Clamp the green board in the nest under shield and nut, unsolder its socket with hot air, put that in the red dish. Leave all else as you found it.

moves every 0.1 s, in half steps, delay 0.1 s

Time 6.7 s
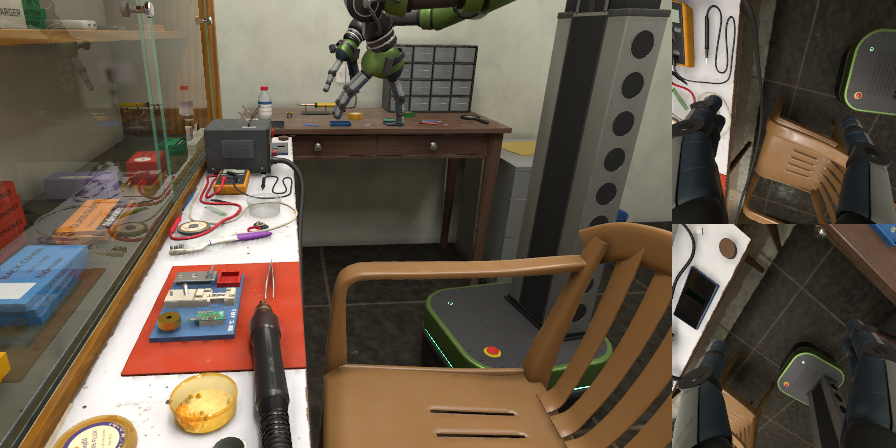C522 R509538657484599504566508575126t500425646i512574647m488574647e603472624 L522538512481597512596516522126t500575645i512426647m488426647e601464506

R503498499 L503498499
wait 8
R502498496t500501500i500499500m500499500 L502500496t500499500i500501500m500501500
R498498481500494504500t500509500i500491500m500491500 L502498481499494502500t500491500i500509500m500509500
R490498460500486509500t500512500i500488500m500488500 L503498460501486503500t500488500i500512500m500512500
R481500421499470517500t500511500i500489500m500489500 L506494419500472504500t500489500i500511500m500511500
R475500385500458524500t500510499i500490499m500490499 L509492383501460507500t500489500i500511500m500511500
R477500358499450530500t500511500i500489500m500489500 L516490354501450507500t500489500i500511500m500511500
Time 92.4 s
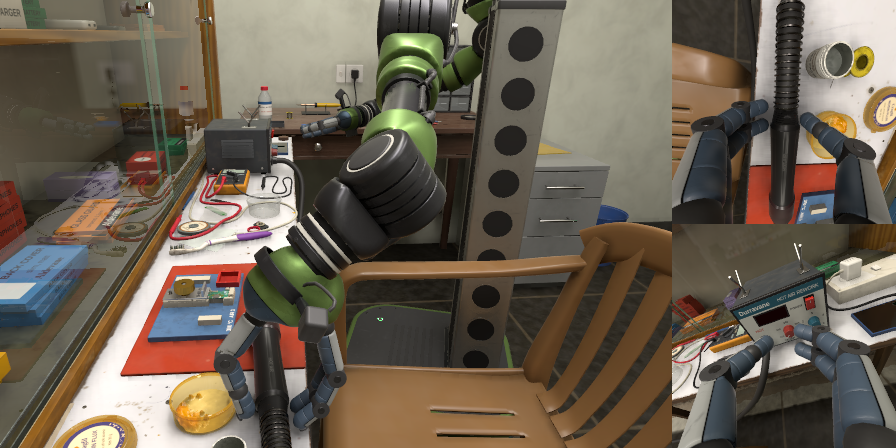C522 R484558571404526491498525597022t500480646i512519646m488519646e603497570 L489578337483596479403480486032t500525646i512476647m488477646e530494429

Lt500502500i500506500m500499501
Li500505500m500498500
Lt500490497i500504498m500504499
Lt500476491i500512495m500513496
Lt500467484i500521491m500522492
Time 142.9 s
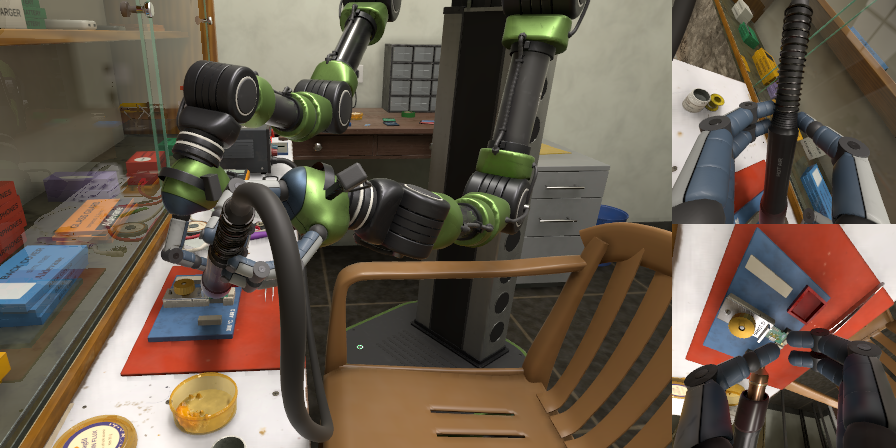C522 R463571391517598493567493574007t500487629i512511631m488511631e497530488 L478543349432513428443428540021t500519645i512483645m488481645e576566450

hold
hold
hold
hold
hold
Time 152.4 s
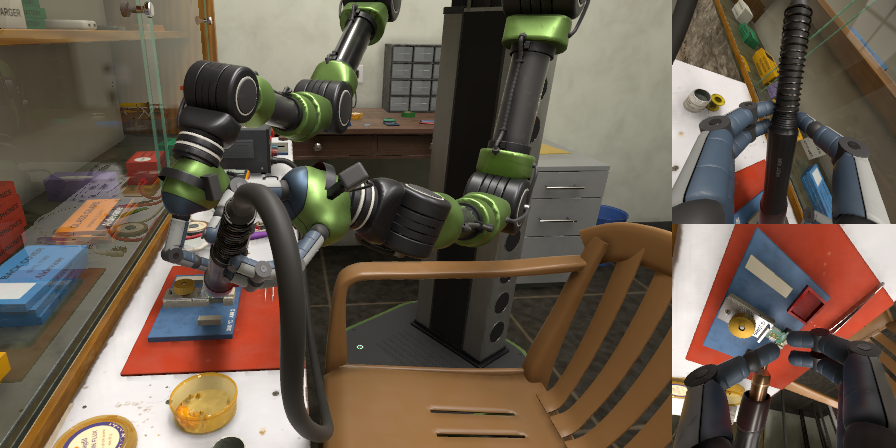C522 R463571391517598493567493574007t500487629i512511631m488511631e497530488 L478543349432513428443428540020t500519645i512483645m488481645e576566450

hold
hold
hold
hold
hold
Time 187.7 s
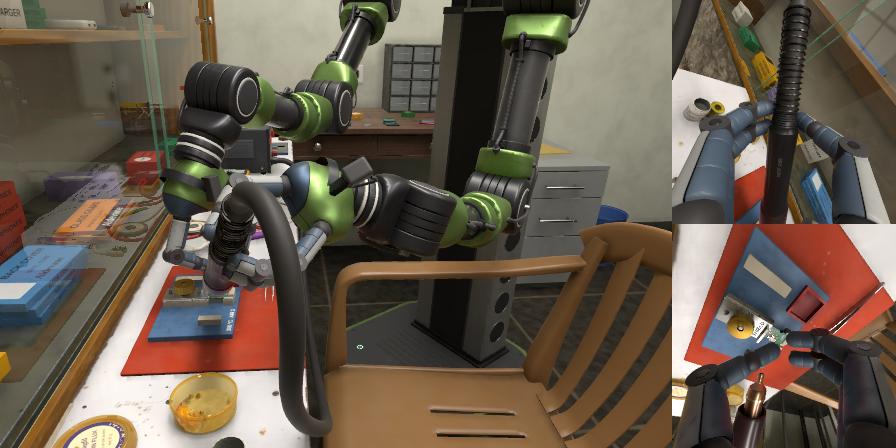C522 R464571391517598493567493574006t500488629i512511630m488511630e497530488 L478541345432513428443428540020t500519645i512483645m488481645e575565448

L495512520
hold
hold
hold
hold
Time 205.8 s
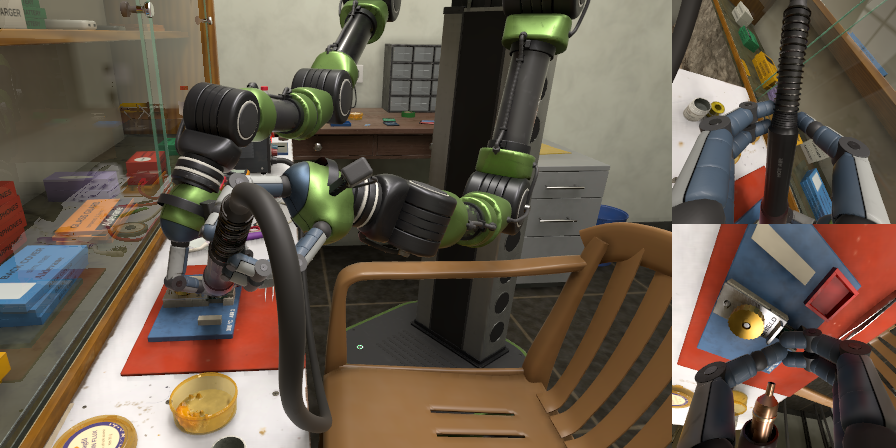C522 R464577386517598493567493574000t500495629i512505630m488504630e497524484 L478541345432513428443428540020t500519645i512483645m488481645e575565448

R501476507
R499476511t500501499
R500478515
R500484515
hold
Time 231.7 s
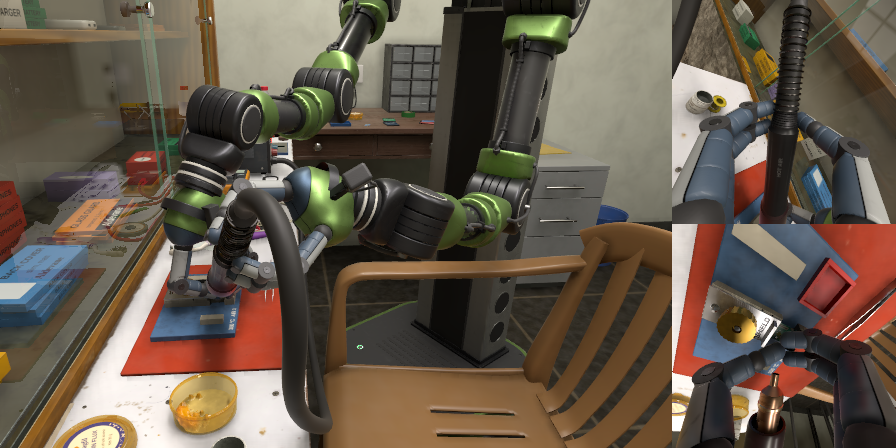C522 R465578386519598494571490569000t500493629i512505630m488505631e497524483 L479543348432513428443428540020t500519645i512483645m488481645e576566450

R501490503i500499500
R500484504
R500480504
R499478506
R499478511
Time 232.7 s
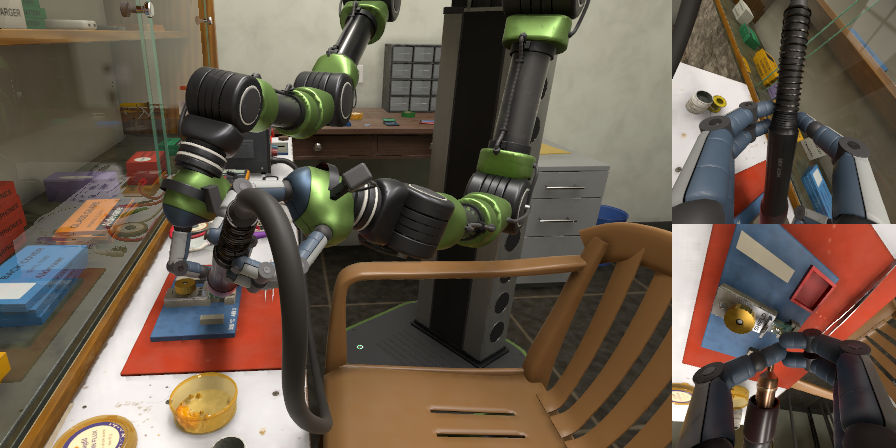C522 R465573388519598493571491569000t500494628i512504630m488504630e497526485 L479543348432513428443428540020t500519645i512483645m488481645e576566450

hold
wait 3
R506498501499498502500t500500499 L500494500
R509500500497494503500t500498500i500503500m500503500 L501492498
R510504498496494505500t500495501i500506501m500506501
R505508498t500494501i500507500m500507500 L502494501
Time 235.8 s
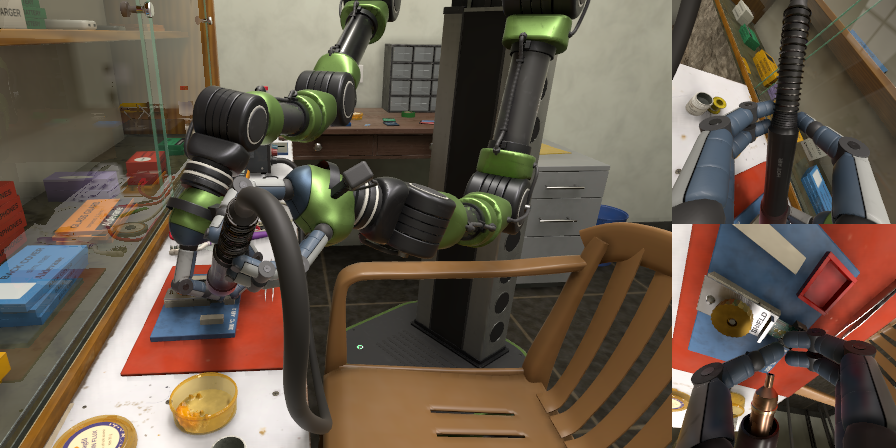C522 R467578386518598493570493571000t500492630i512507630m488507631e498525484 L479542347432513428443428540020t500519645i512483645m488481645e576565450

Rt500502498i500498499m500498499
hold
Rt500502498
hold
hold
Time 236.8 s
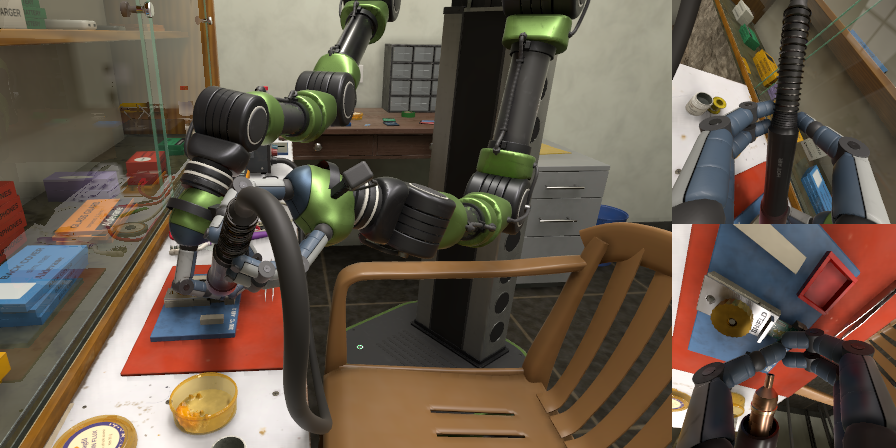C522 R467578386518598493570493571000t500493629i512506630m488505630e498525484 L479542347432513428443428540020t500519645i512483645m488481645e576565450

hold
hold
hold
hold
hold
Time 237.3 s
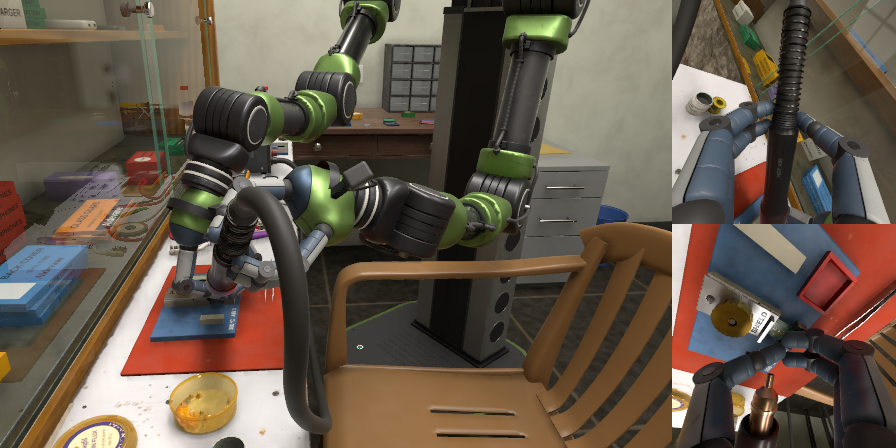C522 R467578386518598493570493571000t500493629i512506630m488505630e498525484 L479542347432513428443428540020t500519645i512483645m488481645e576565450

hold
hold
hold
hold
hold
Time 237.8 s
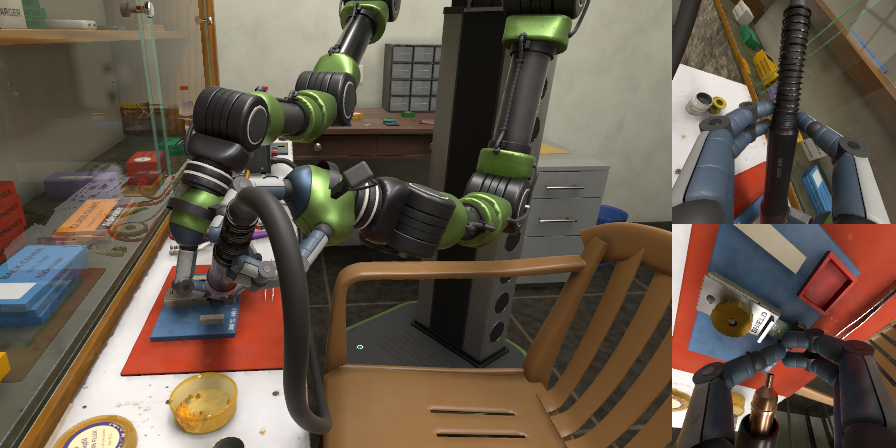C522 R467578386518598493570493571000t500493629i512506630m488505630e498525484 L479542347432513428443428540020t500519645i512483645m488481645e576565450

hold
hold
hold
hold
hold
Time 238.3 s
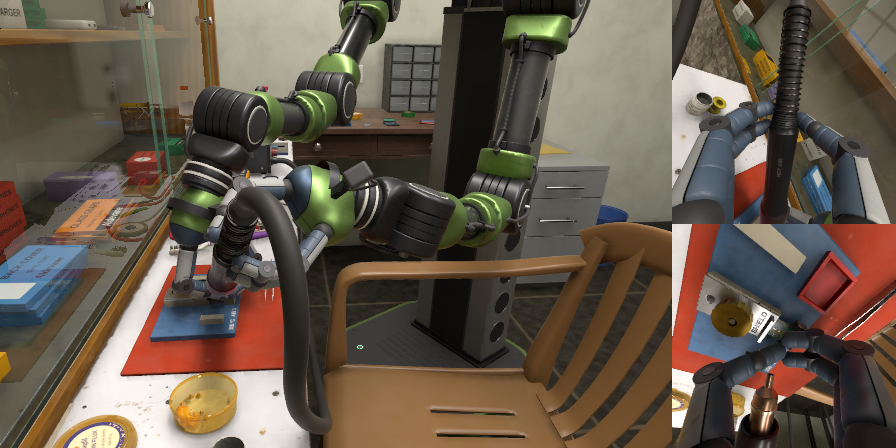C522 R467578386518598493570493571000t500493629i512506630m488505630e498525484 L479542347432513428443428540020t500519645i512483645m488481645e576565450

hold
hold
hold
hold
hold
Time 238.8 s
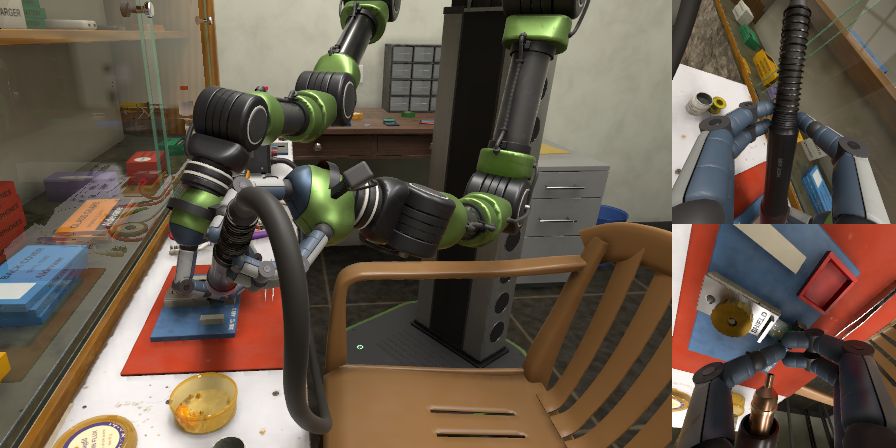C522 R467578386518598493570493571000t500493629i512506630m488505630e498525484 L479542347432513428443428540020t500519645i512483645m488481645e576565450

hold
hold
hold
hold
hold
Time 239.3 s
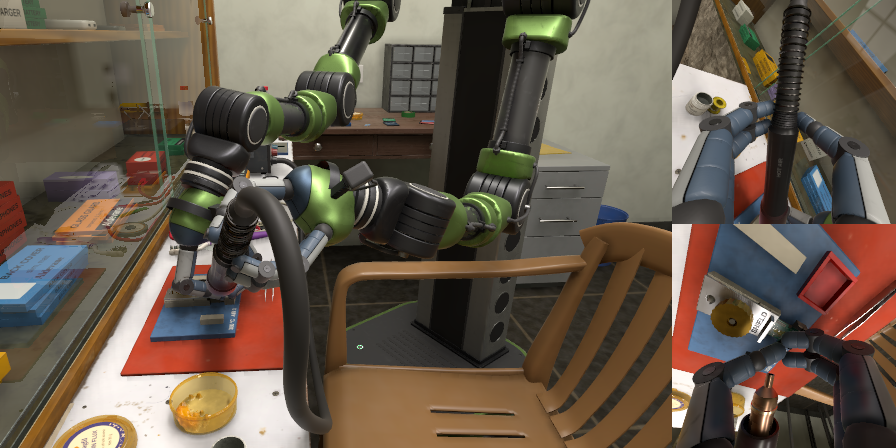C522 R467578386518598493570493571000t500493629i512506630m488505630e498525484 L479542347432513428443428540020t500519645i512483645m488481645e576565450

hold
hold
hold
hold
hold
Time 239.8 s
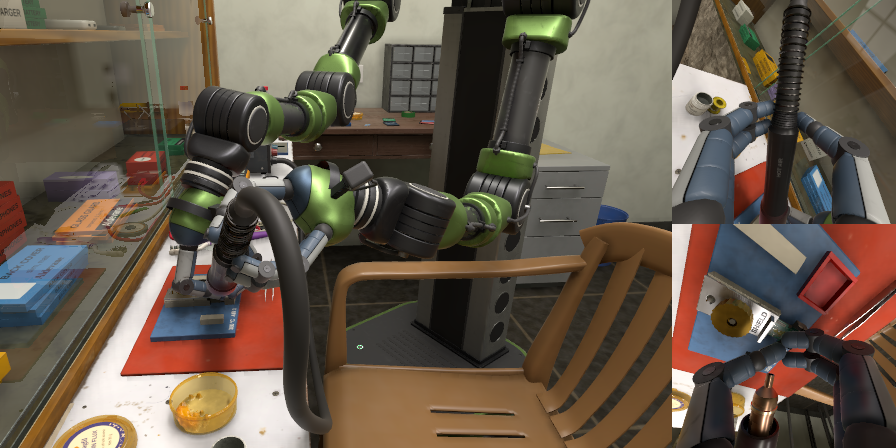C522 R467578386518598493570493571000t500493629i512506630m488505630e498525484 L479542347432513428443428540020t500519645i512483645m488481645e576565450

hold
hold
R500496504
R500494504
hold
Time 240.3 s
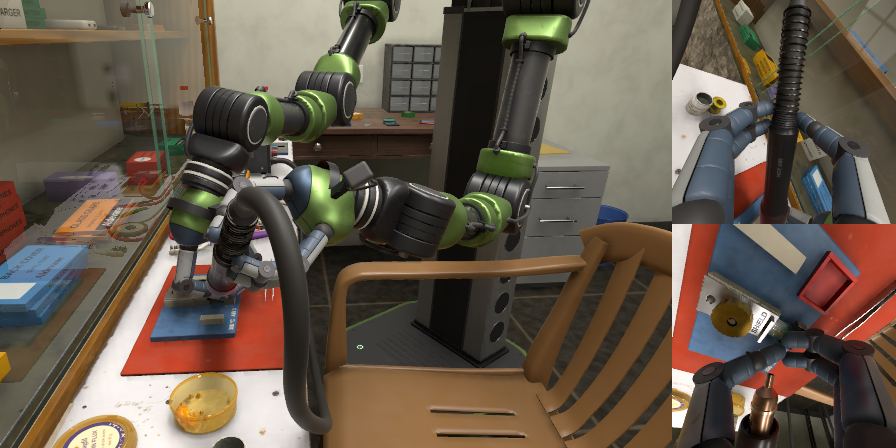C522 R467578386518598493570493571000t500493629i512506630m488505630e498525484 L479542347432513428443428540020t500519645i512483645m488481645e576565450

R501494503
R501492503
R498492504
R498490505
R495490506
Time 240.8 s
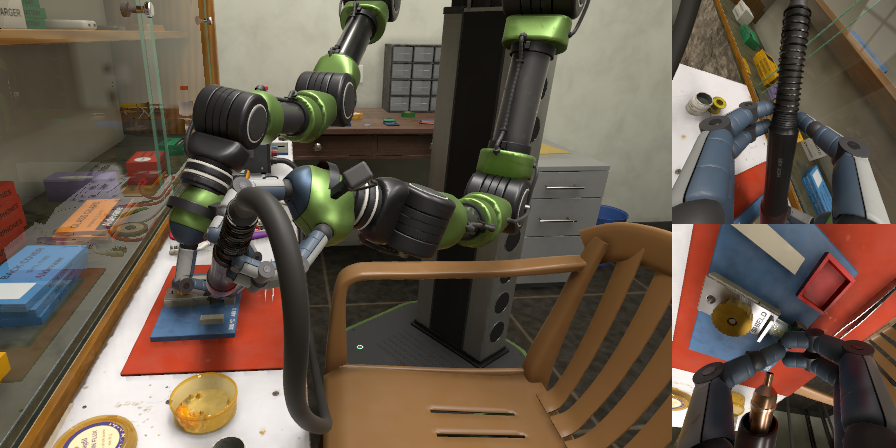C522 R467578386518598493570493571000t500493629i512506630m488505630e498526484 L479542347432513428443428540020t500519645i512483645m488481645e576565450

R494488508
R493488510
R496488509t500503498i500499500
R498490508m500499500
hold
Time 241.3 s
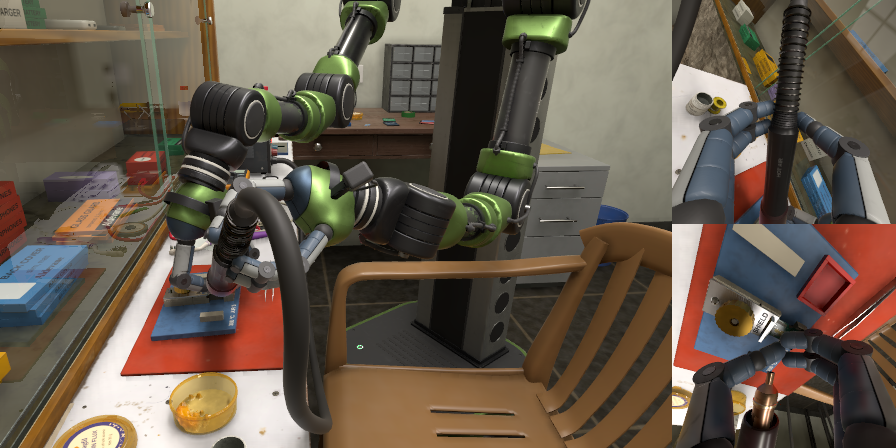C522 R466577387518598493570493571000t500493629i512505629m488505630e498526485 L479542347432513428443428540020t500519645i512483645m488481645e576565450

hold
hold
Rt500501500
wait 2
R503496503500498500500t500500499i500501500m500501500
R507496503499496502500t500498500i500503500m500503500
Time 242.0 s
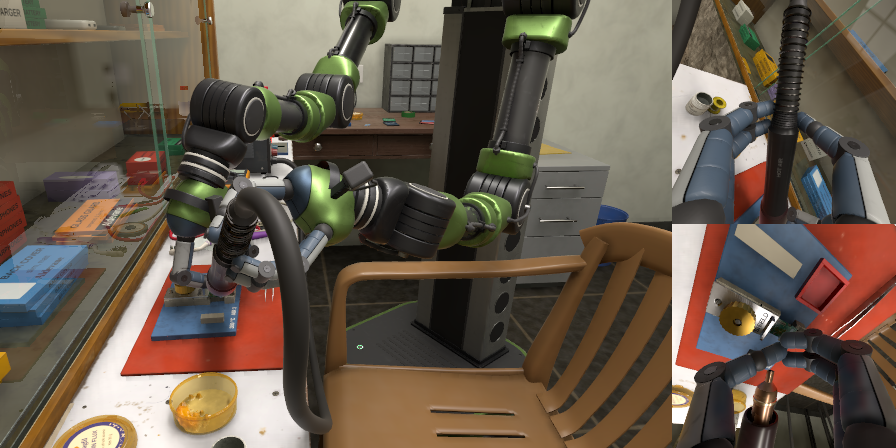C522 R466576387518598493570493571000t500494629i512505630m488504630e498527485 L479542347432513428443428540020t500519645i512483645m488481645e576565450

Rt500494501i500505501m500506501
Rt500494501i500505501m500506501
R501496503500500500500i500504501
R500498504m500502500
hold
hold
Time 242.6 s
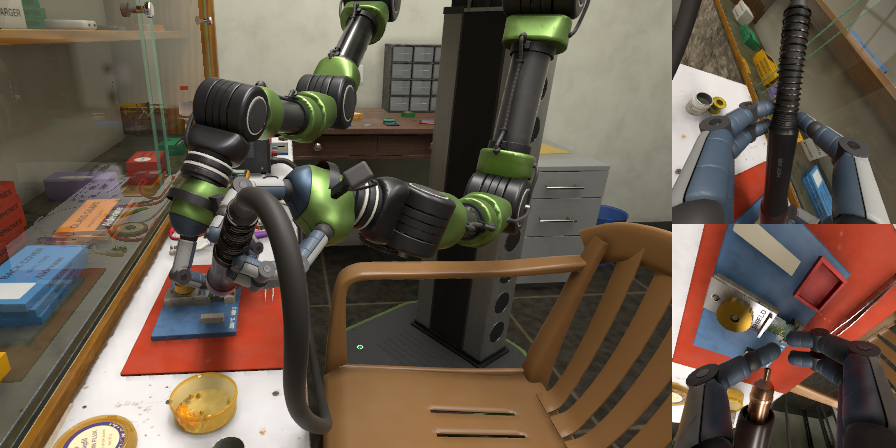C522 R466576387517598493569493572006t500488630i512511631m488511631e498527485 L479542347432513428443428540020t500519645i512483645m488481645e576565450

R501498503
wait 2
R501498503500494500500 L505500502
R501500503500488500500 L511502501
R502504501 L511502501
R503506499
R503508499
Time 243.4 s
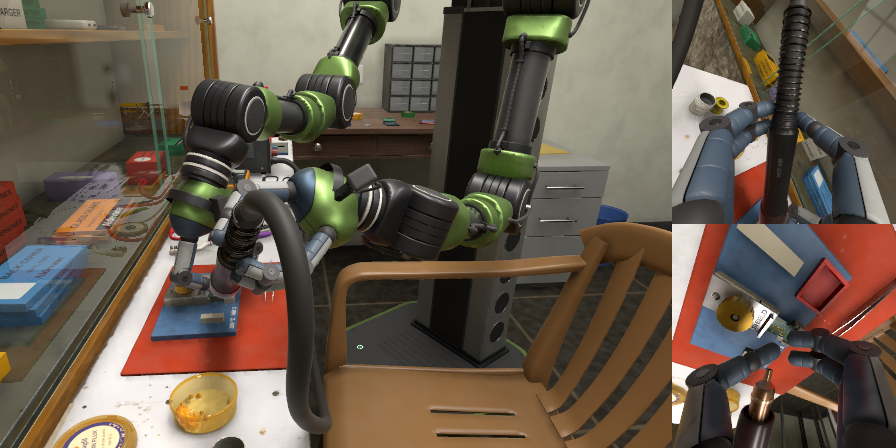C522 R466576387518598494565493575006t500488630i512511631m488511631e498527485 L480543347432513428443428540020t500519645i512483645m488481645e577566450

R503508499
R500506500
hold
R501500503
hold
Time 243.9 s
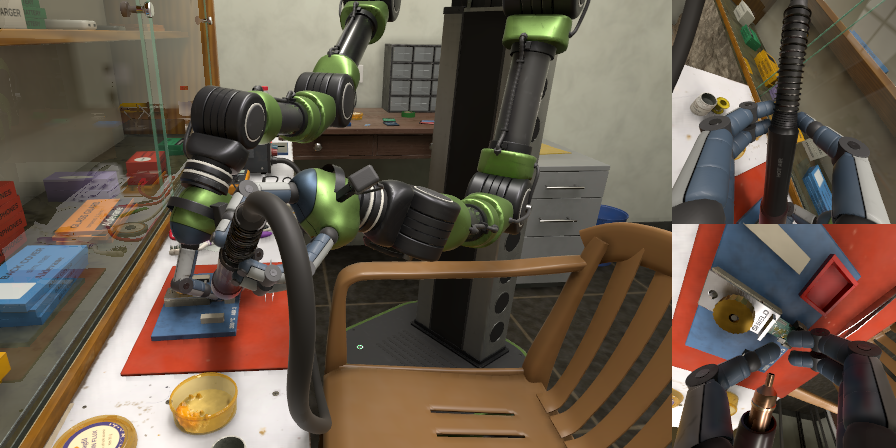C522 R467578386518598494565493576006t500488630i512511631m488511631e498526485 L480543347432513428443428540020t500519645i512483645m488481645e577566450

hold
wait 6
Rt500505500i500495500m500495500
hold
Rt500505500i500495500m500495500
Rt500501499i500499500m500499499
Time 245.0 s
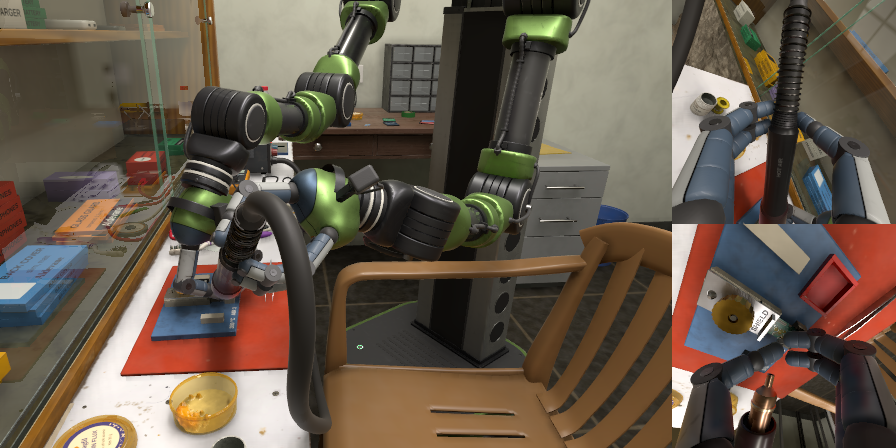C522 R467578386518598494565493576000t500492630i512507630m488507631e498526485 L480543347432513428443428540020t500519645i512483645m488481645e577566450

Rt500503498i500498499m500498499
hold
hold
hold
L500500504
L498502508
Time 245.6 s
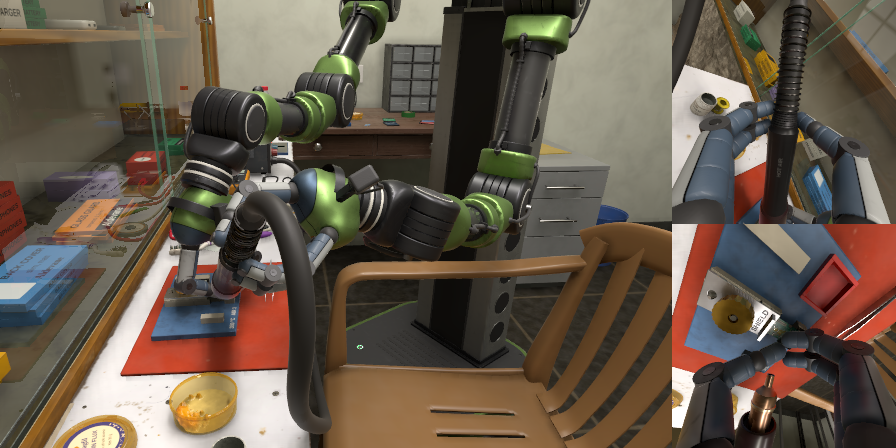C522 R467578386518598494565493576000t500493629i512506630m488505630e498526485 L480543347432513428443428540020t500519645i512483645m488481645e577566450

L498504510
L498502510
hold
L500498504
hold
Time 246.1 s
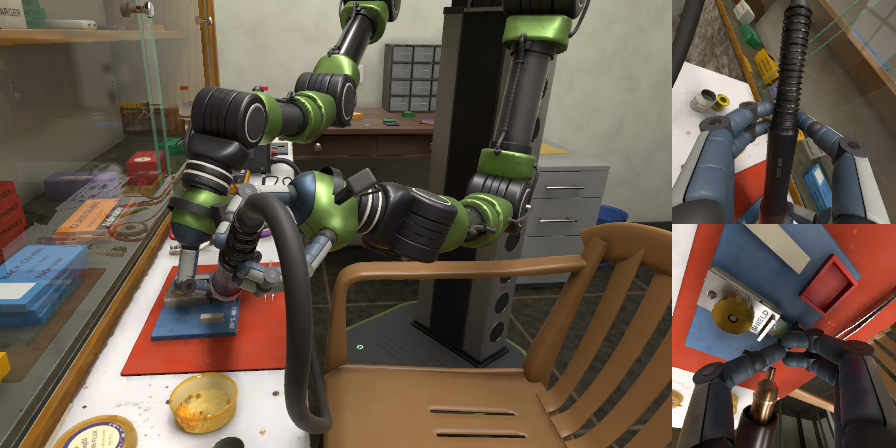C522 R467578386518598494565493576000t500493629i512506630m488505630e498526485 L480544348432513428443428540020t500519645i512483645m488481645e577566451

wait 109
L499496506
hold
L497496507
hold
hold
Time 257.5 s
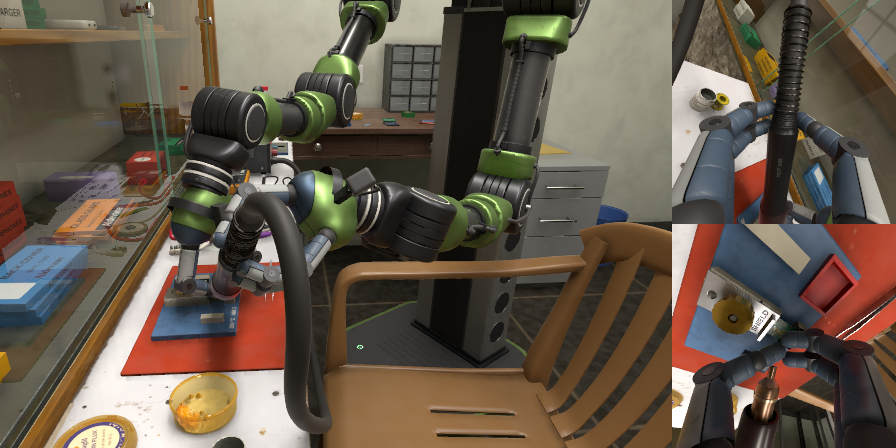C522 R467578386518598494565493576000t500493629i512506630m488505630e498526485 L480544349432513428443428540020t500519645i512483645m488481645e577566451

hold
hold
hold
hold
hold
hold
L501496503
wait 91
Rt500502499 L499490497
Rt500499500i500501500m500502500 L499484493
Rt500496500i500504500m500505500 L499484493
Rt500495501i500505501m500506501
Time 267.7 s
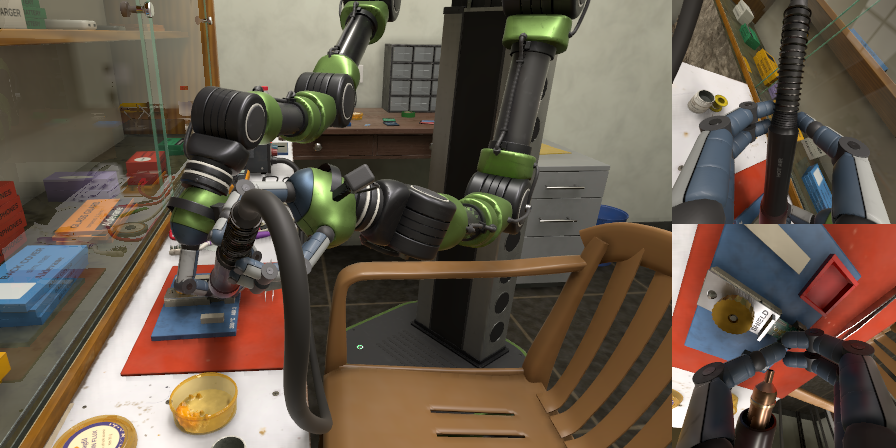C522 R467578386518598494565493576000t500493629i512507630m488506630e498526485 L479543348432513428443428540020t500519645i512483645m488481645e577566450

R501496503
R500494504
R500490504t500499500i500502500
R499486506i500501500
R499482511
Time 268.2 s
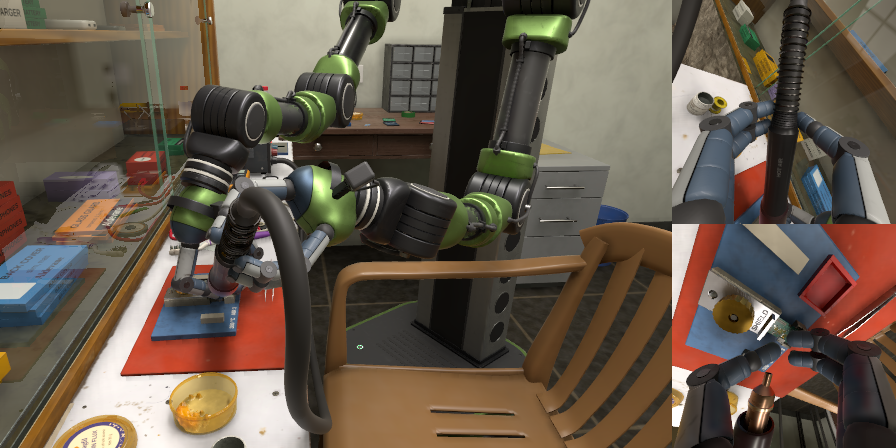C522 R467578387518598494565493576006t500488630i512511631m488511631e498526485 L479542348432513428443428540020t500519645i512483645m488481645e576566450

R500480513
R499480517
R498482519
R498484519 L499498506
R499486517 L498502508
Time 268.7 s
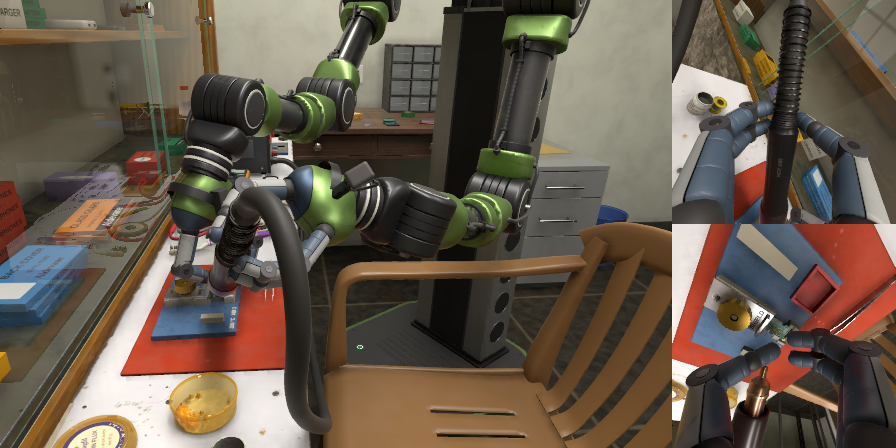C522 R466574389518598494565493576006t500488630i512511631m488511631e498528486 L479542348432513428443428540020t500519645i512483645m488481645e576566450

L497504512
L497506512
L498504510
L498502508
L499500506
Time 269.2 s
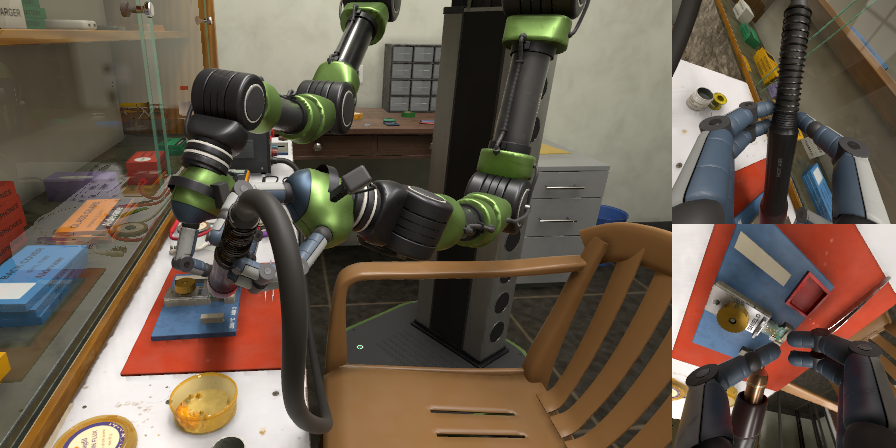C522 R466573390518598494565493576006t500488630i512511631m488511631e498530487 L479544349432513428443428540020t500519645i512483645m488481645e577566451

hold
hold
hold
hold
hold
hold
hold
hold
hold
hold
hold
hold
hold
hold
hold
hold
hold
hold
hold
hold
hold
hold
hold
hold
hold
hold
hold
hold
hold
hold
hold
hold
hold
hold
hold
hold
hold
hold
hold
hold
hold
hold
hold
hold
hold
hold
hold
hold
hold
hold
hold
hold
hold
hold
hold
hold
hold
hold
hold
hold
hold
hold
hold
hold
hold
hold
hold
hold
hold
hold
hold
hold
hold
hold
hold
hold
hold
hold
hold
hold
hold
hold
hold
hold
hold
hold
hold
hold
hold
Lt500471485m500526488
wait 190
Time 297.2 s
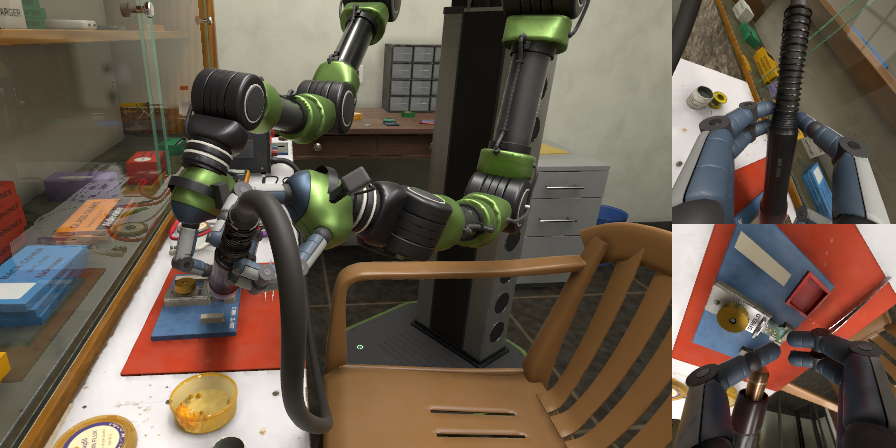C522 R466573390518598494565493576006t500488630i512511631m488511631e498530487 L479544350432513428443428540020t500519645i512483645m488481645e577566451

hold
hold
hold
hold
hold
hold
hold
hold
hold
hold
hold
hold
hold
hold
hold
hold
Lt500472486m500527487
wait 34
R501504498 L500494500
R502510492 L501490498
R502514486 L502488495
R503516484 L503486493
R504514486
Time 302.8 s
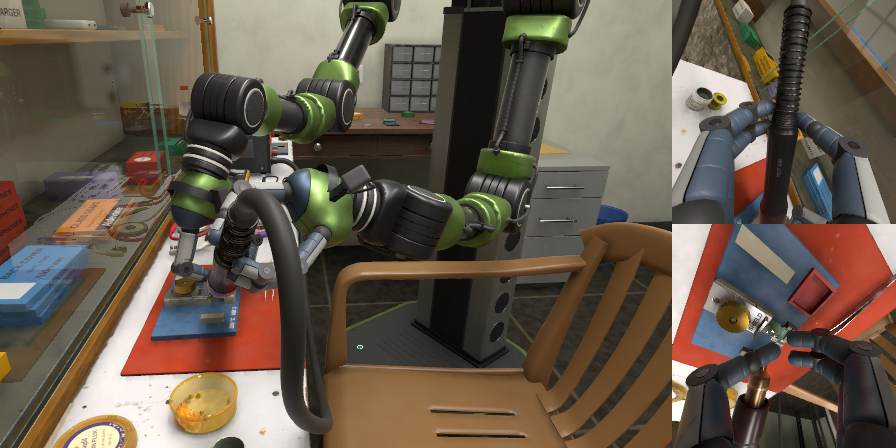C522 R466575389518598494565493576006t500488630i512511631m488511631e498529486 L479543349432513428443428540020t500519645i512483645m488481645e577566451

R503512493
R502510496
R501508498
R500506500
R502504501
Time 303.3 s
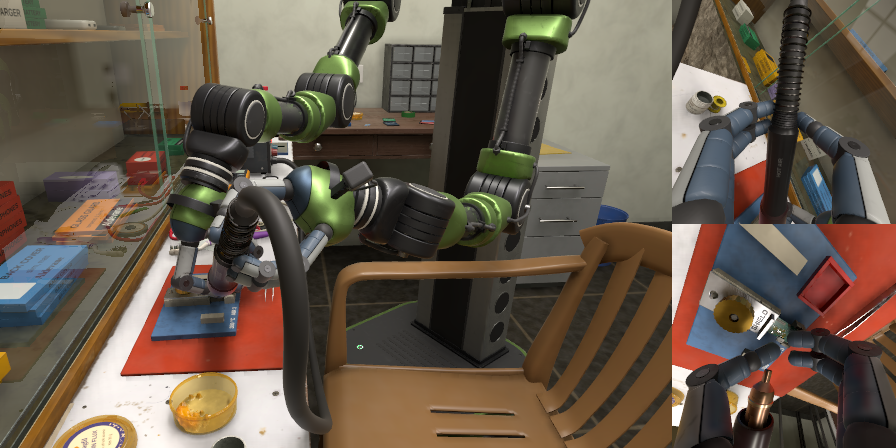C522 R467578387518598494565493576006t500488630i512511631m488511631e498526485 L479543348432513428443428540020t500519645i512483645m488481645e576566450

R501502503
hold
Rt500504500i500496500m500496500
Rt500505500i500495500m500495500
Rt500505500m500495500
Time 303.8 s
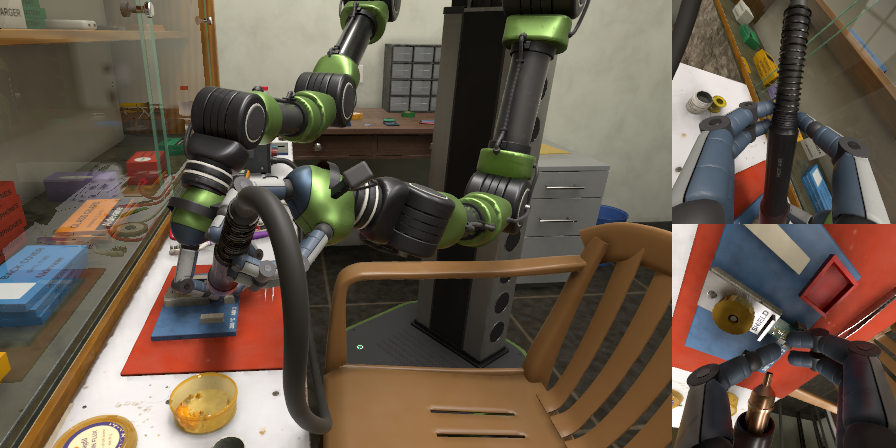C522 R467578386518598494565493576003t500490630i512509630m488509631e498526485 L479542348432513428443428540020t500519645i512483645m488481645e576566450

Rt500504500i500496501m500496500
Rt500502499i500499500m500498499
hold
Rt500503498i500498499m500498499
hold
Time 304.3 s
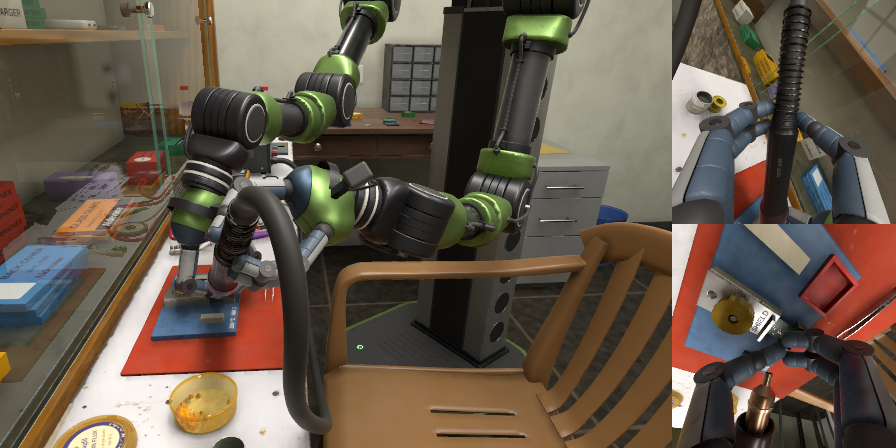C522 R467578386518598494565493576000t500493630i512507630m488505630e498526485 L479543348432513428443428540020t500519645i512483645m488481645e576566450

hold
R501496503
hold
R501494503
hold
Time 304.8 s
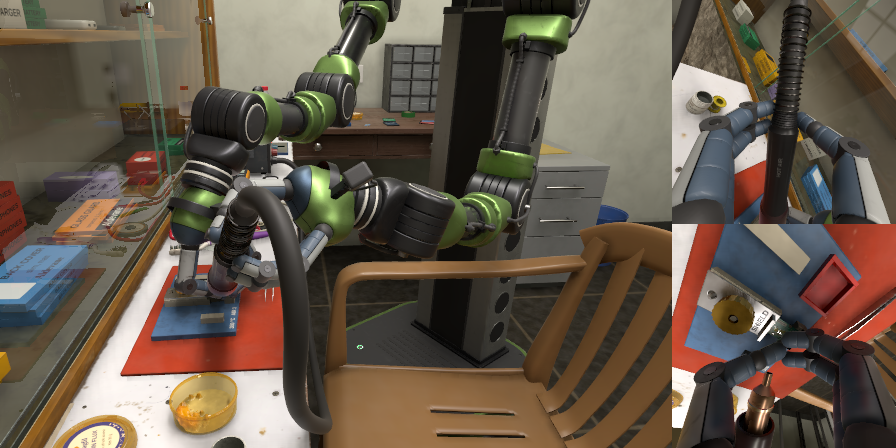C522 R467578386518598494565493576000t500493630i512507630m488504630e498526485 L479543348432513428443428540020t500519645i512483645m488481645e576566450

R501492503
R500490504
R500488504
R499486506
R500484509
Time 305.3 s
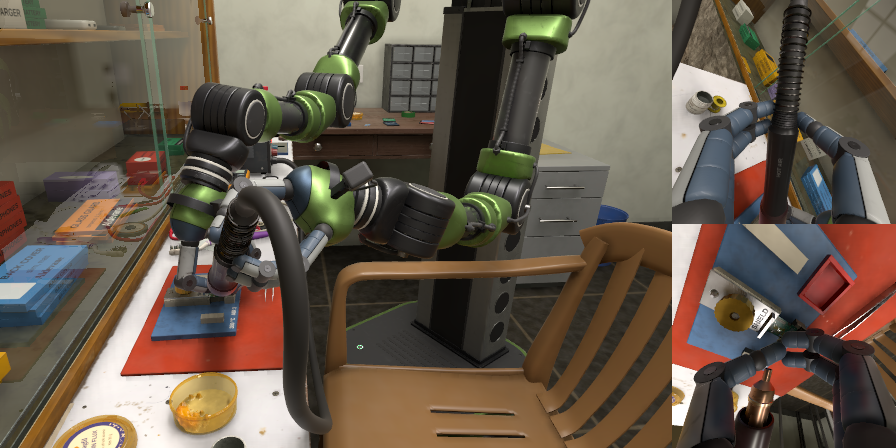C522 R467577387518598494565493576000t500493630i512507630m488504630e498526485 L479543348432513428443428540020t500519645i512483645m488481645e576566450

R499482511
R500480513
R499480513
R500484509
hold
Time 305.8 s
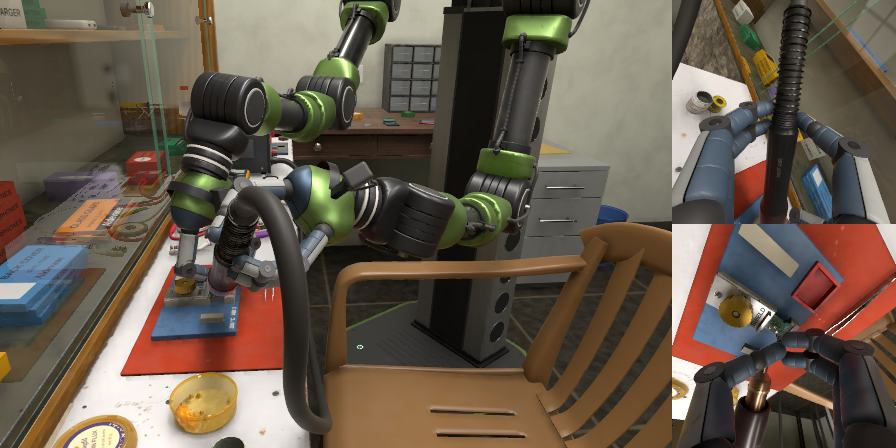C522 R467574388518598494565493576000t500493630i512507630m488504630e498528486 L479543348432513428443428540020t500519645i512483645m488481645e576566450

hold
hold
hold
R500498504
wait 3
R500498509500502500500 L504502500505500494500
R498500519500506500500 L505506498512498488500
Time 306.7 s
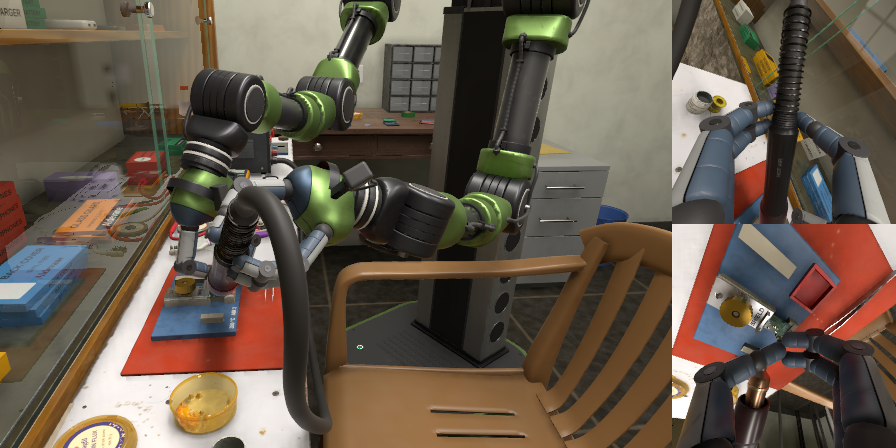C522 R467573389518598494565493576000t500493630i512507630m488504630e498528486 L479543348432513428443428540020t500519645i512483645m488481645e576566450

R498502534498514499500 L511512494522494481500
R495502548498522499500 L513516491530492477500
R497504556498526499500 L516520490535490472500
R497506556498526499500 L517522488537490471500
R497514545499520497500 L519524487537490471500
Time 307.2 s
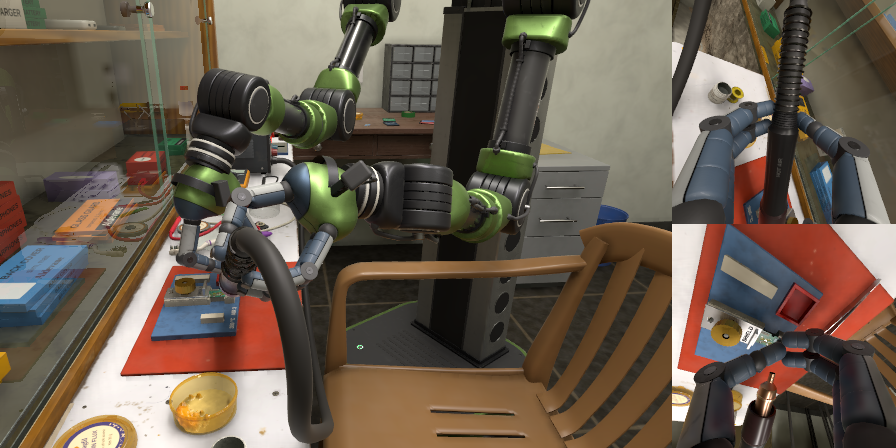C522 R466573395517598491572494569000t500493630i512507630m488504630e499535491 L481546346437533429433431527020t500519645i512483645m488481645e576565449

R499520530 L519526487538488469500
R499524517500506500500 L520524485538488469500
R500522509 L517524486538488469500
R500518504 L517522486537488471500
L517522486537490471500
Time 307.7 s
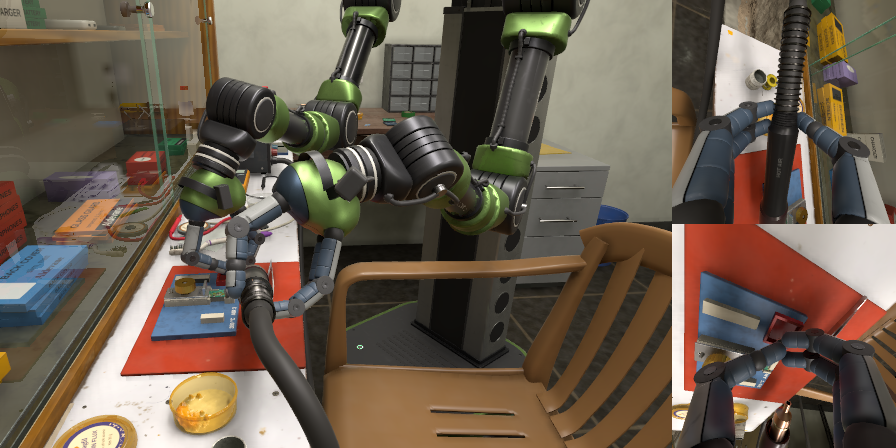C522 R465578401517598489579493562000t500493630i512507630m488504630e501541496 L485553343453563438418443504020t500519645i512483645m488481645e571562442

L517524486538490469500
R501500503 L517524486538490469500
L516524485538490469500
L515524487536490470500
L514520489531492475500
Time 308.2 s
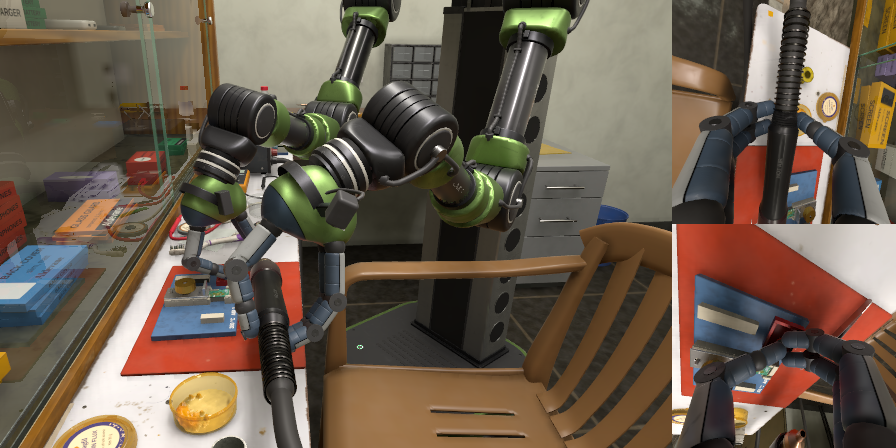C522 R465579401517598489579493561000t500494630i512507630m488504630e501541497 L489559340473586457408464484020t500519645i512483645m488481645e564556431

L510514492524492480500
L509506495
L504500500507498494500
hold
hold
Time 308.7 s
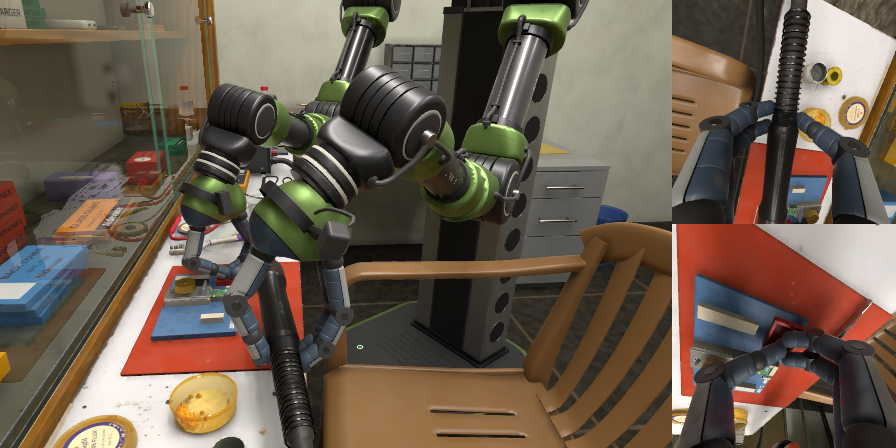C522 R465579401517598489579493562000t500494630i512507630m488504630e501541497 L491563338487595471406479474020t500519645i512483646m488481645e559550424

L501496503498500499500
hold
hold
hold
hold
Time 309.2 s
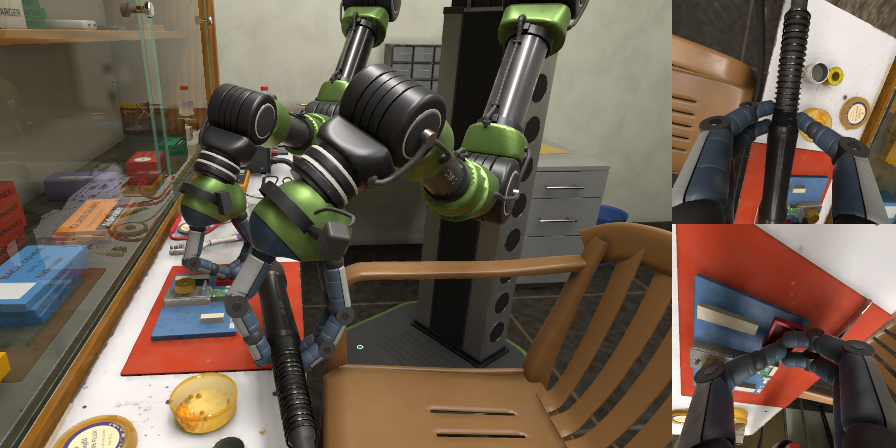C522 R465579401517598489579493562000t500494630i512507630m488504630e501541497 L491563338487595471406480474020t500519645i512483646m488481645e559550424

hold
Rt500501499i500499500m500501500
Rt500497499i500502500m500504500
Rt500494500i500504500m500507500
Rt500494500i500505500m500507500
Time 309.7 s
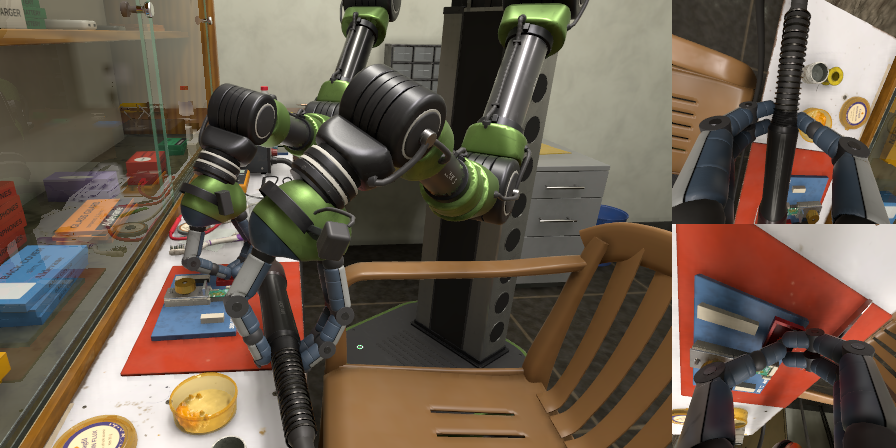C522 R465579401517598489579493562000t500493629i512507631m488505630e501541497 L491563338487595471406480474020t500519645i512483646m488481645e559550424

Rt500495501 Li500522490
Rt500496501
Rt500496501
hold
R499494502t500497502
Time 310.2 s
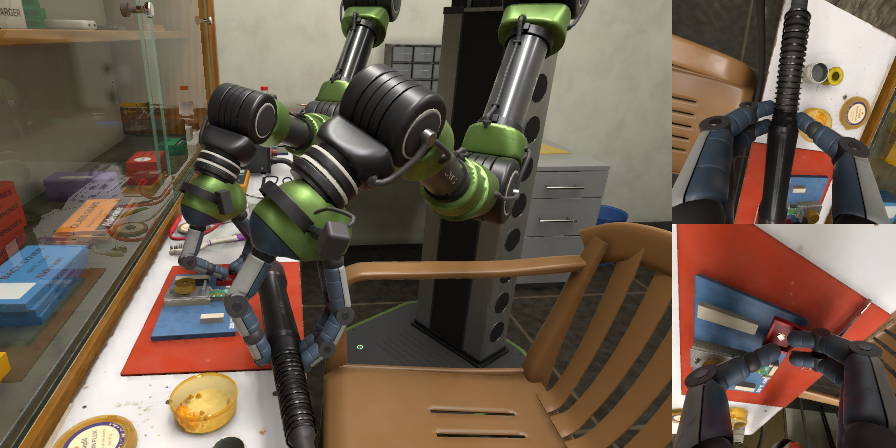C522 R465579401517598489579494562007t500488629i512512631m488512630e501541497 L491563338487595471406480474020t500519645i512483645m488481645e559550424

R499488502t500495502i500502500m500502501
R501472503
R501458503i500502500m500502500
R501446503t500499500i500503500m500503500
R501444503t500500499 L501496503
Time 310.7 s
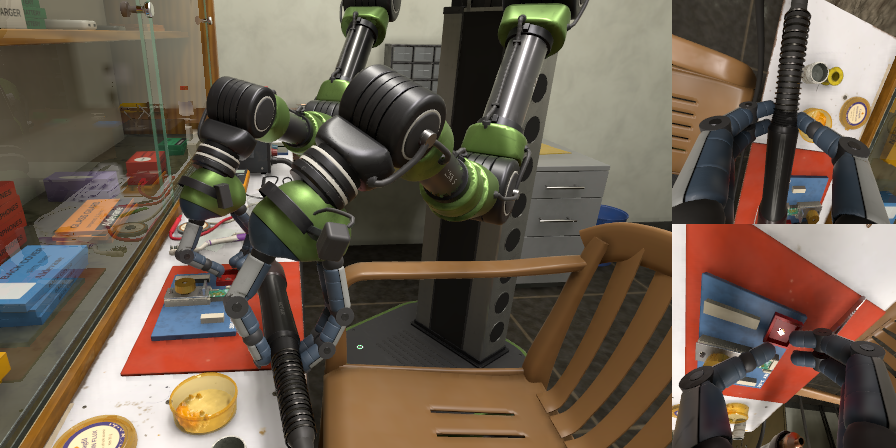C522 R465576401517598489579493561014t500483630i512514631m488514631e501541496 L491563338487595471406480474020t500519645i512483645m488481645e559550424

R501454503
hold
hold
hold
hold
